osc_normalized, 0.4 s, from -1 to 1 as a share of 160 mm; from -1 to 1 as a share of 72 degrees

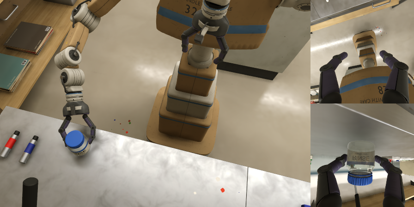R 578 -371 939, 79 31 -53, -36 93 0, 64, tips 0 -44 146, 0 37 146. L 313 -12 1226, 0 0 -100, -22 -98 0, 82, tips 0 53 147, 0 -46 147. Camera 793 -35 1731, -48 -12 -87, -25 97 1

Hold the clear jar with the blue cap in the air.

[-0.029, 0.069, 0.149, 0.001, 0.002, 0.014, 0.24, 0.000, 0.042, -0.026, 0.000, -0.025, -0.023, 0.132, 0.063, -0.146, 0.003, 0.006, -0.123, -0.34, 0.000, 0.039, -0.007, 0.000, -0.130, 0.006]
